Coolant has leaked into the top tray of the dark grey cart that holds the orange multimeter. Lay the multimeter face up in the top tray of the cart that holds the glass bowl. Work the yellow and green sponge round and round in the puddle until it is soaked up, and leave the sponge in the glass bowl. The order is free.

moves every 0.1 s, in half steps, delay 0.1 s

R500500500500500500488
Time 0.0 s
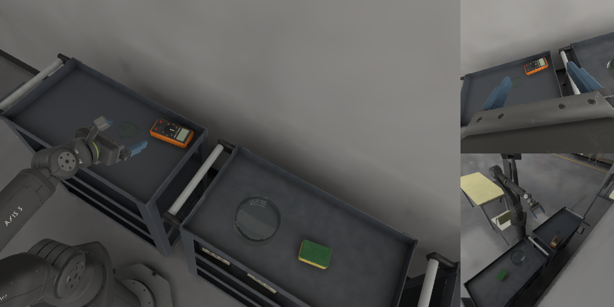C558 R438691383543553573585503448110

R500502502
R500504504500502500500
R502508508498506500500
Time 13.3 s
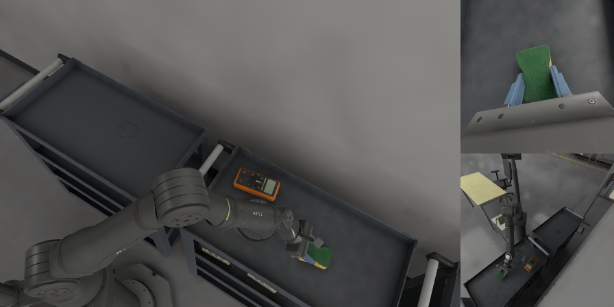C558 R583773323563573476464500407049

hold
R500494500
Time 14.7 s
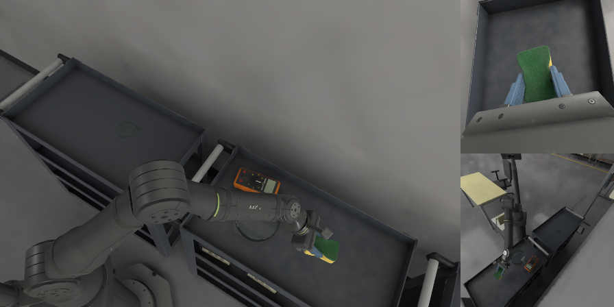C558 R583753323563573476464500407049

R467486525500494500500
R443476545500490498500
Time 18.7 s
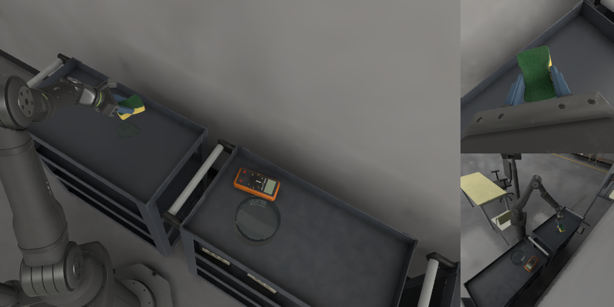C558 R418745449557573537555499416049

hold
hold
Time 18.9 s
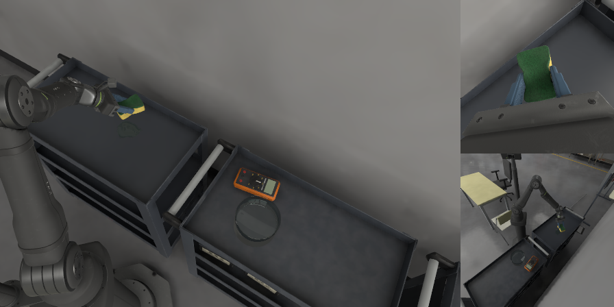C558 R418745449557573537555500417049

R494518504
R486540510500498502500
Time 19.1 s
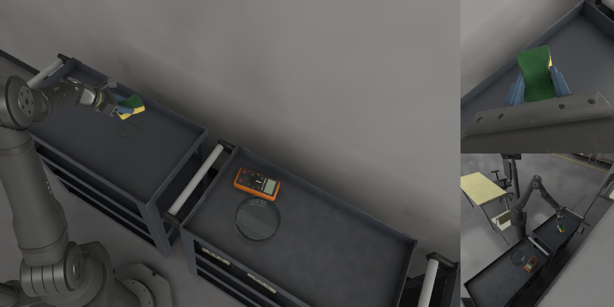C558 R418745449557573538555500417049

R474570513500496500500
R466588509500496500500
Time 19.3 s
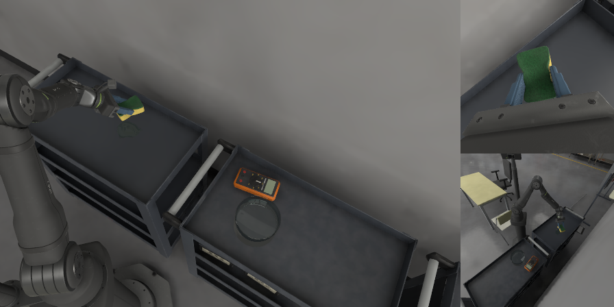C558 R416750450556573538556500417049

R456592501500496500500
R452582491
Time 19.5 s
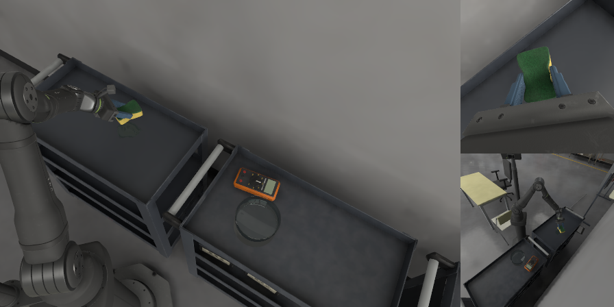C558 R412760451556573539557500418049

R452568481
R463552473
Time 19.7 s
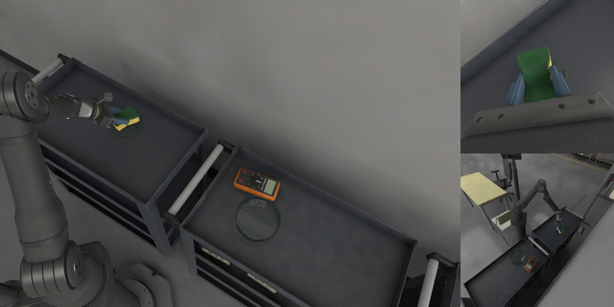C558 R407768450556573539557500418049

R485534456
R511516446
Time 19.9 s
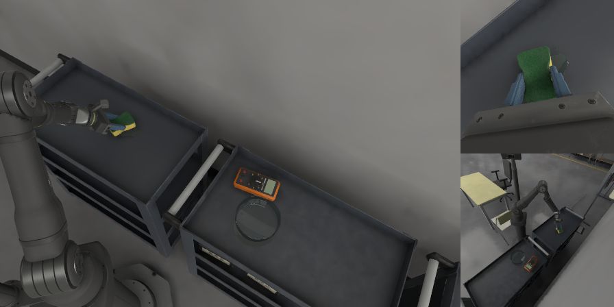C558 R404773447556573539558500418049

R541506447
R563504464
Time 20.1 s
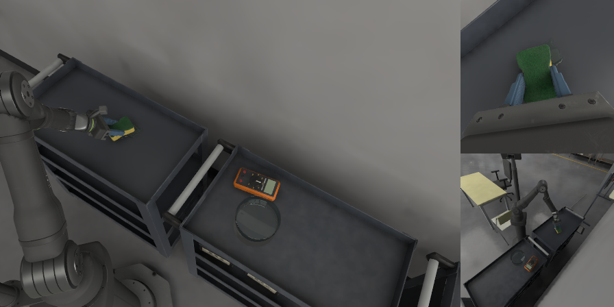C558 R405774441556573540558500418049

R574502496
R567502526
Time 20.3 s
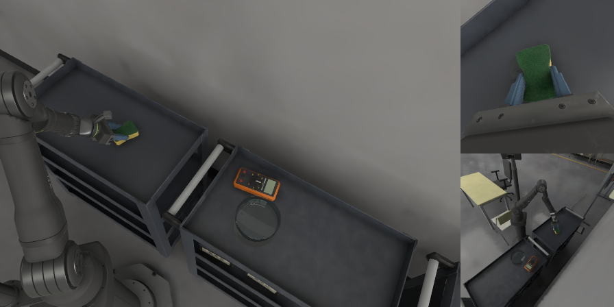C558 R412774438556573540558500418049

R549502555
R520502569
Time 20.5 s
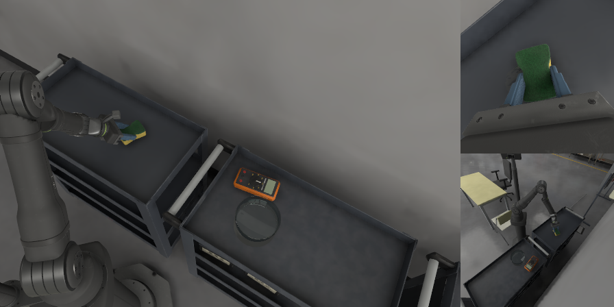C558 R419774442556573539558500418049

R486502570
R457500557
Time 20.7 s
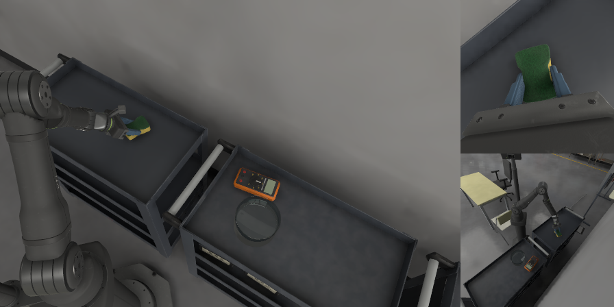C558 R419774451556573539557500418049

R435500528
R428502500
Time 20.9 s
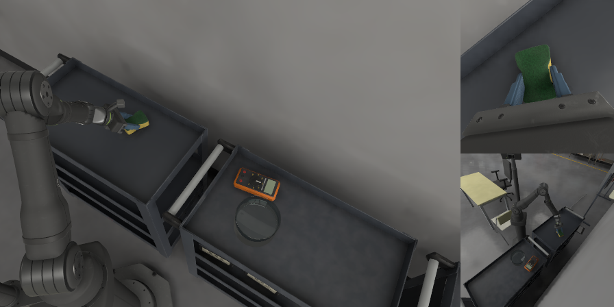C558 R414774454556573539557500418049

R439502466
R459502443
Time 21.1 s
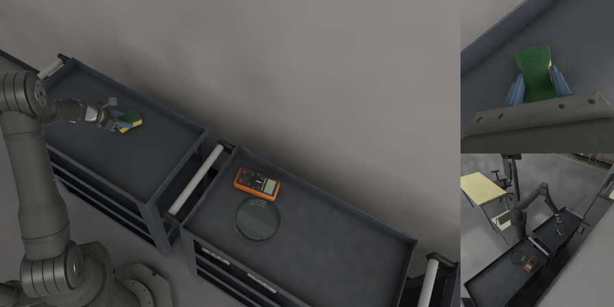C558 R407774453556573539557500418049

R492502430
R524502433
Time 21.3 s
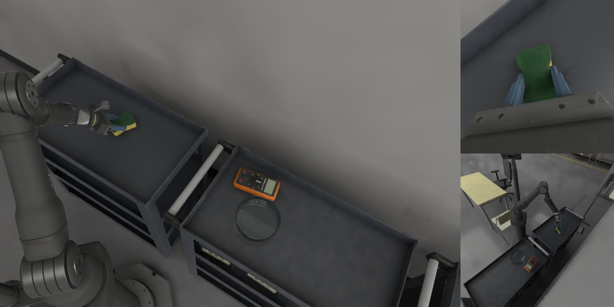C558 R404774446556573540558500418049

R555502451
R571502476
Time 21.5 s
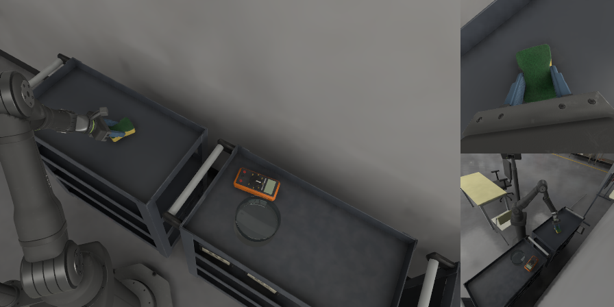C558 R407774440556573540558500418049

R572502512
R561502542
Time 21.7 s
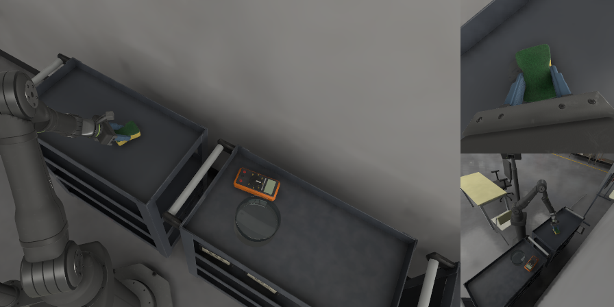C558 R414774438556573540558500418049

R532502565
R502502574
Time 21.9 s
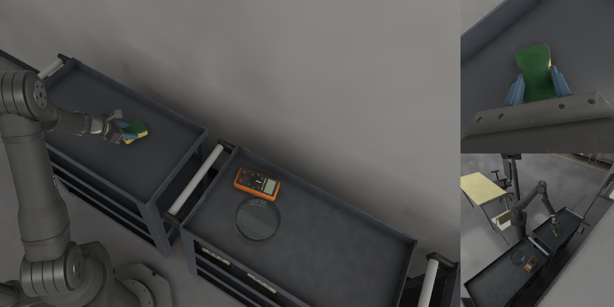C558 R420774444556573539558500418049

R468500563
R445502545
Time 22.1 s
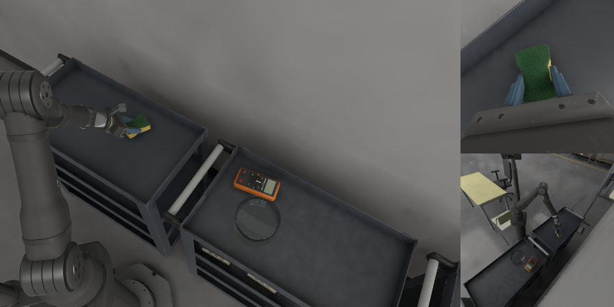C558 R419774451556573539557500418049

R432500510
R430502482
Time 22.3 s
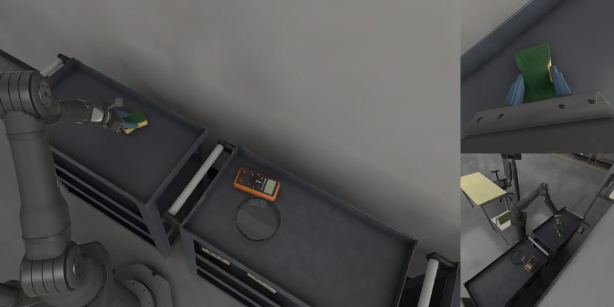C558 R412774455556573539557500418049

R449500451
R474502433
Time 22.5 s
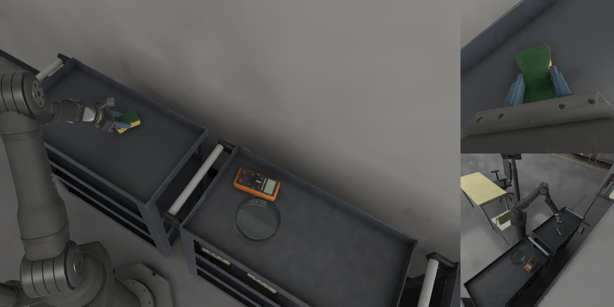C558 R406774452556573539557500418049

R510502428
R541502441
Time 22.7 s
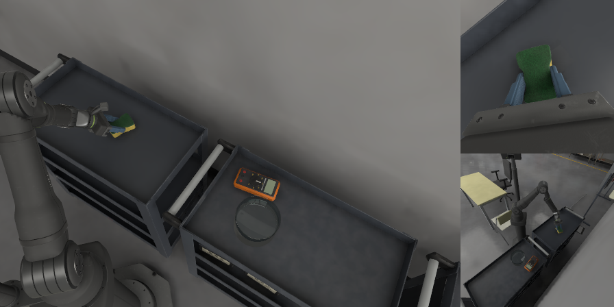C558 R404774444556573540558500418049

R565502466
R574502496
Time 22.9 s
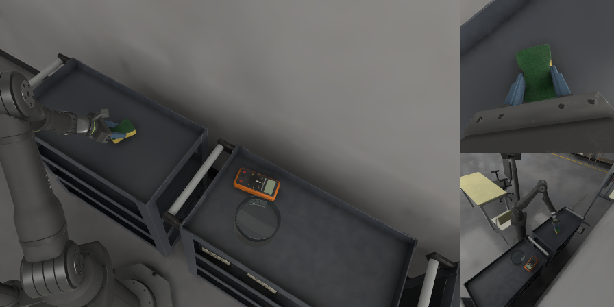C558 R409774439556573540558500418049

R567502530
R547502555
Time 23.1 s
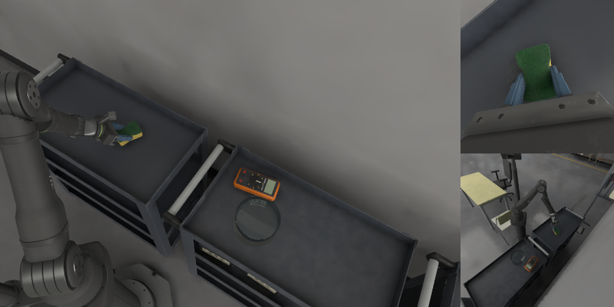C558 R416774439556573539558500418049

R516502570500500500500
R484500572
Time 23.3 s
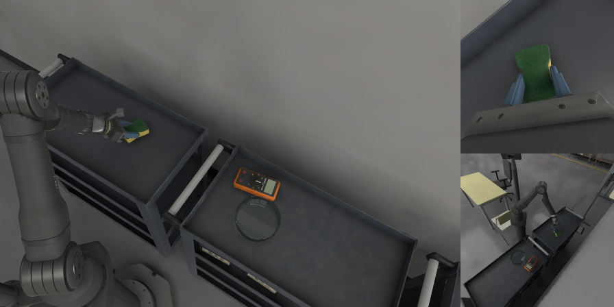C558 R420774447556573539558500418049

R455500555
R433500528
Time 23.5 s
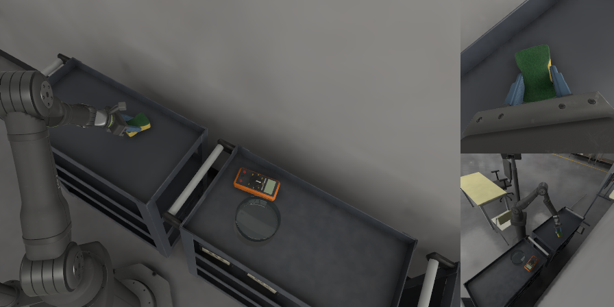C558 R417774452556573539557500418049

R428502494
R439502464
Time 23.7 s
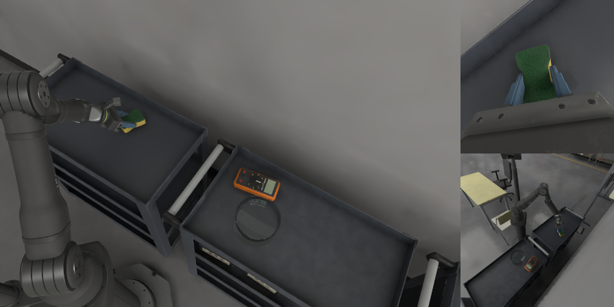C558 R410774454556573539558500418049

R464502439
R492500430
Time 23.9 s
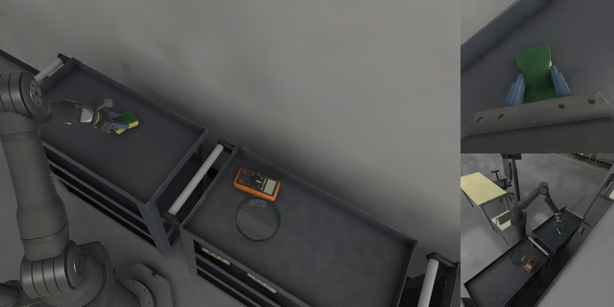C558 R404774450556573540558500418049

R520488432
R537474443
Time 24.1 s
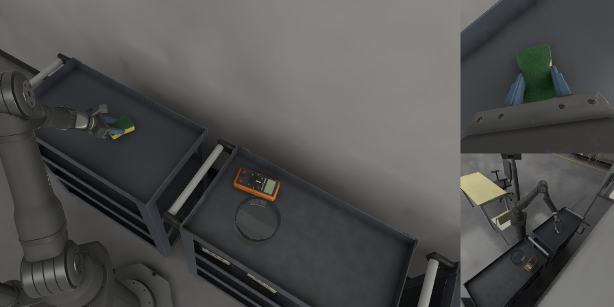C558 R404773442556573540558500418049

R545450455498502502500
R549432459498506502500
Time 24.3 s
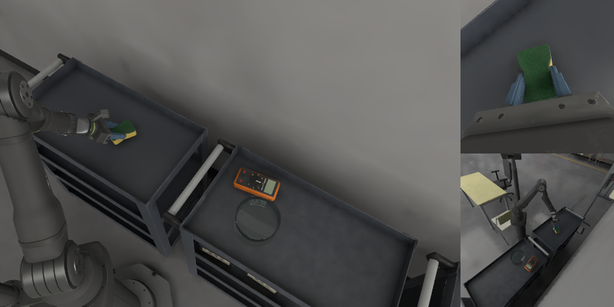C558 R409770437556573540558500418049

R559428457498512502500
R565436452498518504500
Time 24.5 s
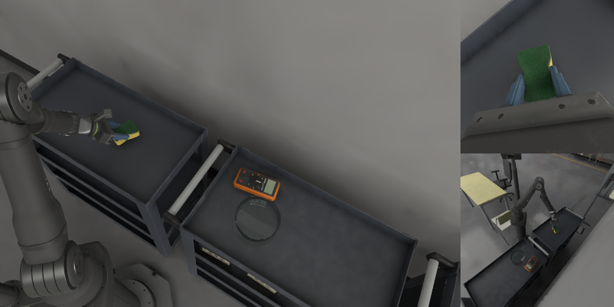C558 R414763433556574538556500417049

R561454456496518504500
R545474467496514504500
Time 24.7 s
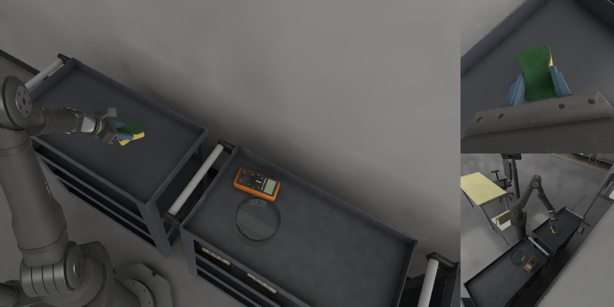C558 R421756428557575534550501414049

R526490483
hold
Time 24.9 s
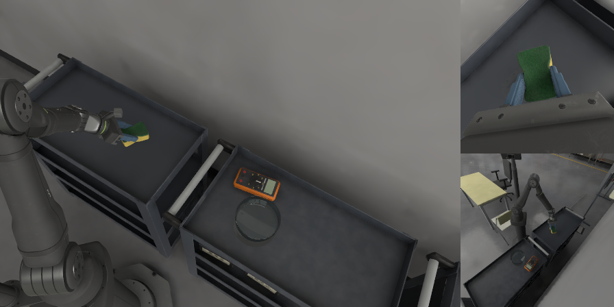C558 R425754425557576530547500411049

hold
hold
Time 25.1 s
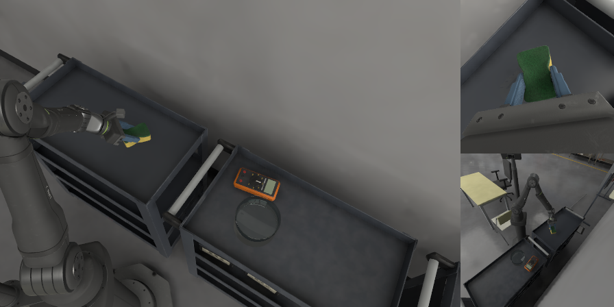C558 R425754424557576530546500411049

R512498490500504500500
R529496479500508502500
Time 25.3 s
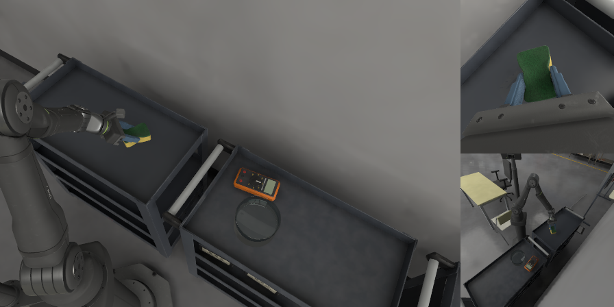C558 R425754424557576530546500411049

R553492461498514504500
R571488450498518506500
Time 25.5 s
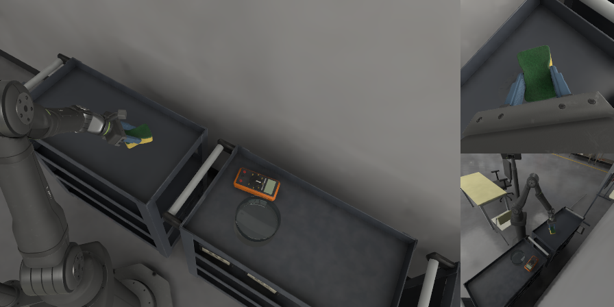C558 R431754420558577526541500409049

R585484442498520506500
R590486436498522506500
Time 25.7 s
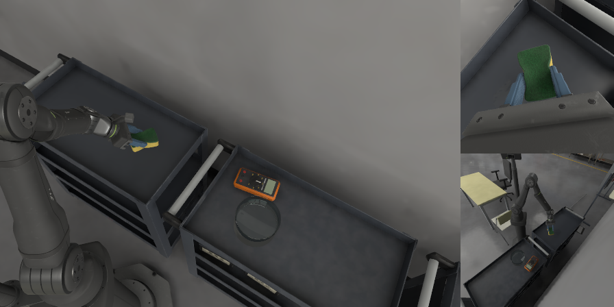C558 R437752416558578523537501407049

R592486434498524506500
R592484434498524506500
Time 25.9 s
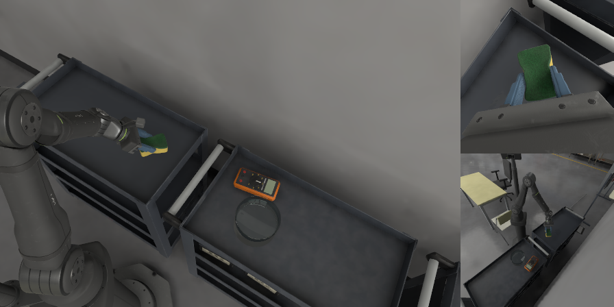C558 R450750407557580517527501404049

R590484436498522506500
R590484436498522506500
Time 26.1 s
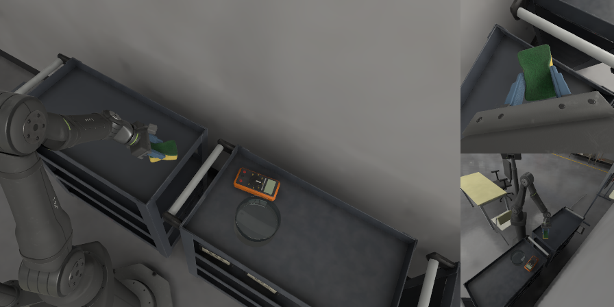C558 R457749402557581513521501402049

R592486436498524506500
R592484436498524506500
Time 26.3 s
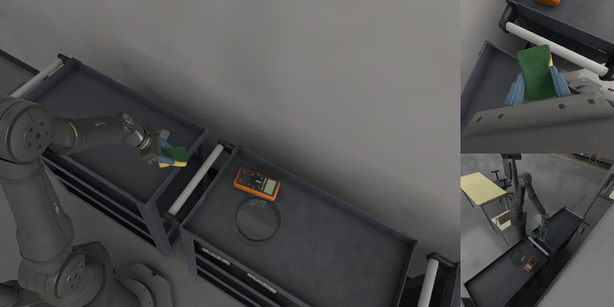C558 R468747394555583506511500401049

R590484436500524508500
R592484436500524508500
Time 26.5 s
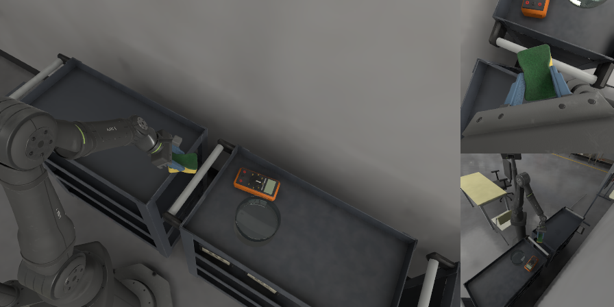C558 R475746389554584503505500400049

R590484438500522506500
R590484436500522506500
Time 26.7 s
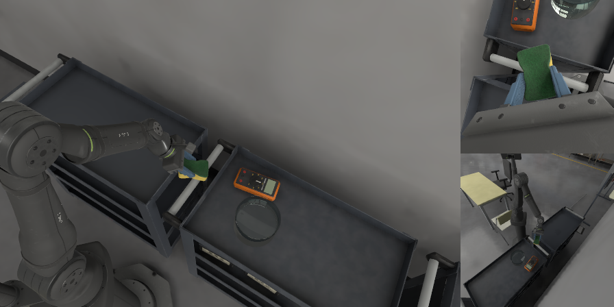C558 R487744381550586498494501400049

R590484436500524506500
R592486436500524506500
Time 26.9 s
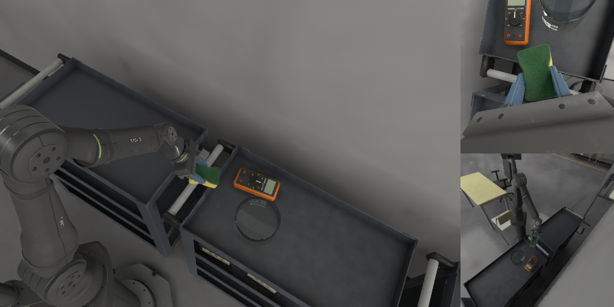C558 R494743376548587495488501401049

R592484436500524506500
R592484436502522506500
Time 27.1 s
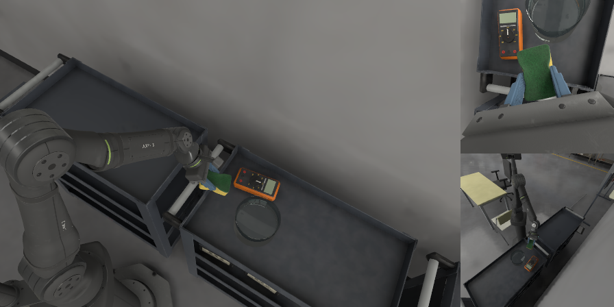C558 R504742369545589491480500402049

R588486440502522506500
R590488438502524506500
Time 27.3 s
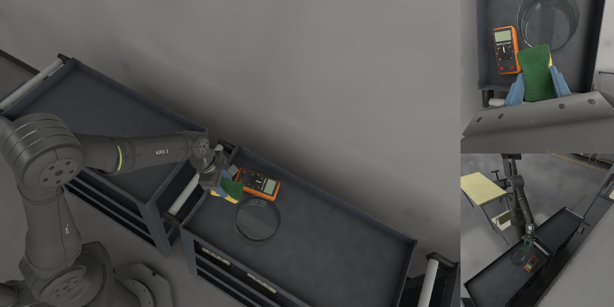C558 R513740363542590488472501404049

R586498440502524506500
R577512444502522506500
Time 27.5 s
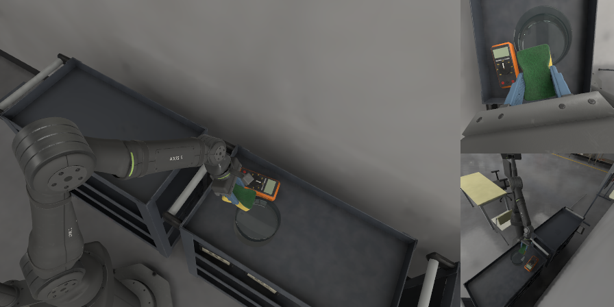C558 R522739357539591485464501407049

R565538456502520506500
R547562469502518504500
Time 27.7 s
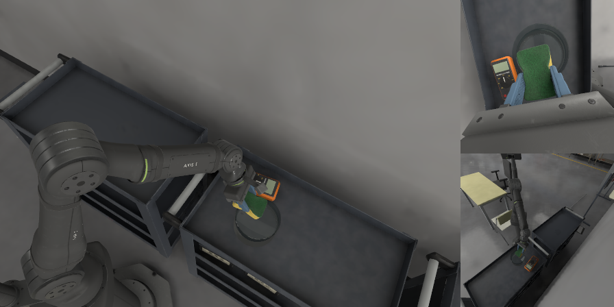C558 R530741351535592483457500410049

R524576483500512502500
R508574492500506500500
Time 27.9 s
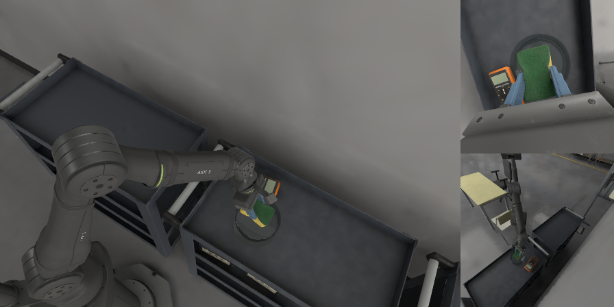C558 R534748348533593482451500413049

R502566498
R500552500
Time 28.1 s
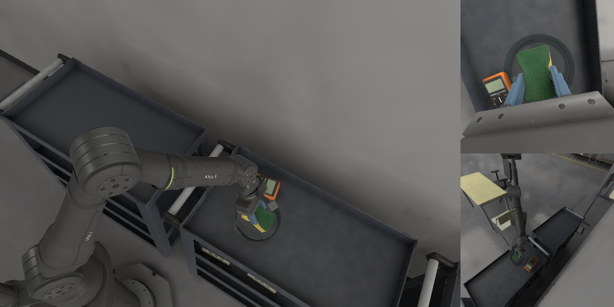C558 R535756348532593481450500413049

R500536500
R500522500500500500526
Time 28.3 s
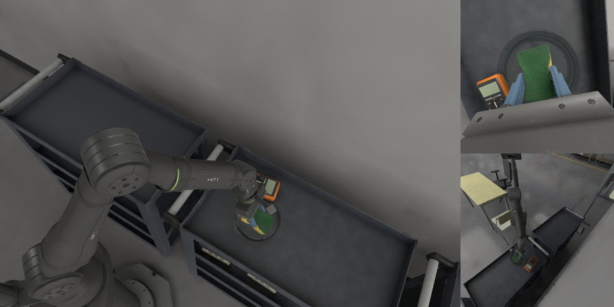C558 R535761348532593481450500413049

hold
R500504500
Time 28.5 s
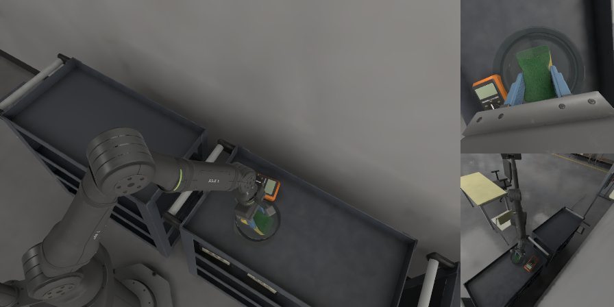C558 R535762348532593481450500413049

hold
hold
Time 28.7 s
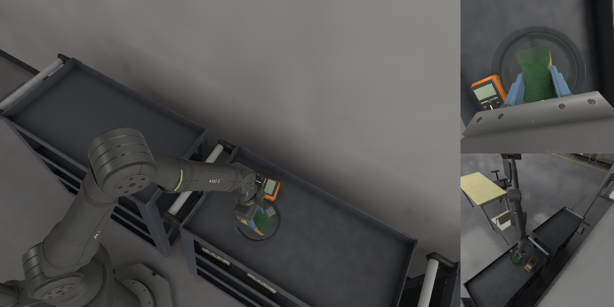C558 R535763348532593481450500413057

hold
hold
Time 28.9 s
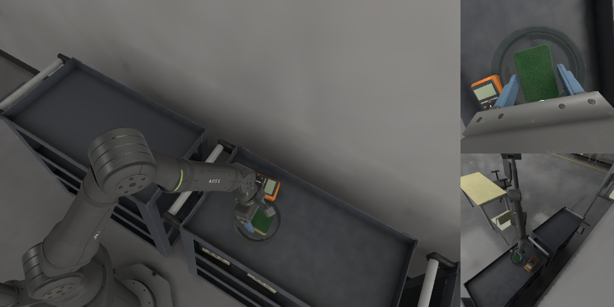C558 R535763348532593481450500413075

hold
R498486502
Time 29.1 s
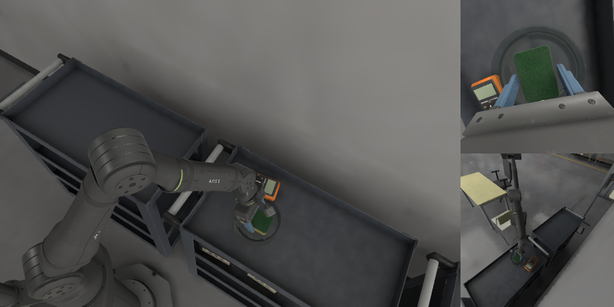C558 R535763348532593481450500413075

R496470502
R494446504
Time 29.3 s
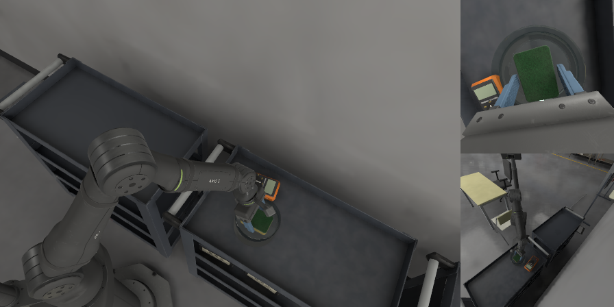C558 R535761348532593481450500414075

R492432504500500498535
R488424508496500494500
